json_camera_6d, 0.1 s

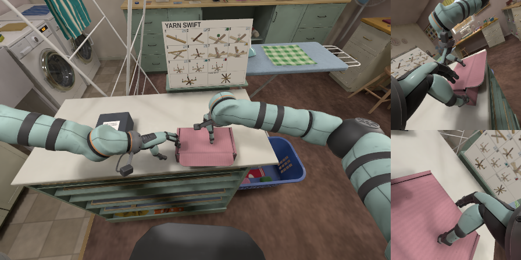R 51 11 610, 1 74 68, -17 -66 73, 79, tips 13 -7 103, 17 80 106, 3 90 105. L -81 70 518, 40 56 73, -72 68 -13, 44, tips 13 -11 104, 18 -68 105, 3 -67 105. Base. Camera 551, 0 -62 -78
{"right": {"position": [0.051, 0.011, 0.610], "rotation": [-0.985, 0.123, -0.124, -0.175, -0.664, 0.727], "gripper": 0.079, "thumb": [0.013, -0.007, 0.103], "index": [0.017, 0.080, 0.106], "middle": [0.003, 0.090, 0.105]}, "left": {"position": [-0.081, 0.070, 0.518], "rotation": [0.571, 0.475, -0.670, -0.720, 0.682, -0.129], "gripper": 0.044, "thumb": [0.013, -0.011, 0.104], "index": [0.018, -0.068, 0.105], "middle": [0.003, -0.067, 0.105]}, "base": [0.000, 0.000, 0.000]}

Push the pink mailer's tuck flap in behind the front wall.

{"right": {"position": [0.052, 0.013, 0.609], "rotation": [-0.985, 0.124, -0.122, -0.174, -0.669, 0.723], "gripper": 0.077, "thumb": [0.012, -0.005, 0.103], "index": [0.017, 0.078, 0.106], "middle": [0.003, 0.090, 0.105]}, "left": {"position": [-0.073, 0.090, 0.512], "rotation": [0.499, 0.636, -0.589, -0.742, 0.664, 0.090], "gripper": 0.044, "thumb": [0.013, -0.011, 0.104], "index": [0.018, -0.068, 0.106], "middle": [0.003, -0.069, 0.105]}, "base": [0.000, 0.000, 0.000]}
